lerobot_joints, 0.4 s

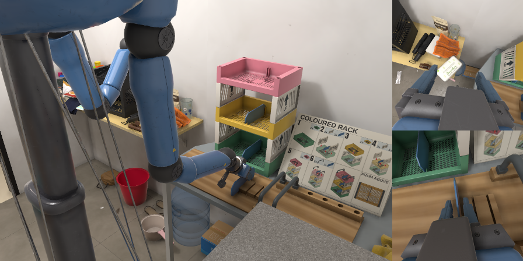R joints 0 -1 78 2 -32 -3, 564 -213 860, 70 2 -72, 3 -100 0, 28. L joints 19 15 117 7 -93 -8, 593 361 1171, 64 9 -77, 14 -99 0, 94. Torso joints 832. Base. Camera -413 -775 1624, 68 58 -45, 65 -76 0
{"right_j1.pos": 0.3, "right_j2.pos": -1.5, "right_j3.pos": 77.7, "right_j4.pos": 2.5, "right_j5.pos": -32.1, "right_j6.pos": -3.4, "right_grip.pos": 30, "left_j1.pos": 18.9, "left_j2.pos": 15.2, "left_j3.pos": 117.3, "left_j4.pos": 7.2, "left_j5.pos": -92.9, "left_j6.pos": -7.9, "left_grip.pos": 100, "t1.pos": 831.8, "forward.pos": 0.0, "left.pos": 0.0, "turn_left.pos": 0.0}

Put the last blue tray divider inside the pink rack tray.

{"right_j1.pos": 0.2, "right_j2.pos": -0.5, "right_j3.pos": 74.5, "right_j4.pos": 2.5, "right_j5.pos": -29.9, "right_j6.pos": -3.5, "right_grip.pos": 30, "left_j1.pos": 18.9, "left_j2.pos": 15.3, "left_j3.pos": 117.1, "left_j4.pos": 7.1, "left_j5.pos": -92.8, "left_j6.pos": -7.9, "left_grip.pos": 100, "t1.pos": 831.8, "forward.pos": -0.1, "left.pos": -0.1, "turn_left.pos": 0.0}
